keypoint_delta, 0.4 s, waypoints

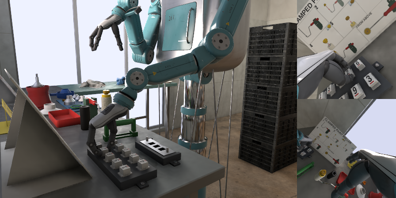R -166 -39 914, 0 100 0, -84 0 -55, 96, tips 15 -12 123, 21 106 124, 4 106 125. L -132 264 598, 0 100 0, 83 0 56, 16, tips 16 -32 124, 21 -63 125, 4 -63 125. Base. Camera 303, 0 19 98, 100 0 0

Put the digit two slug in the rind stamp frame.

R500500500 L500486500488500492512500508t501488497i499508498m500505499 B500500500
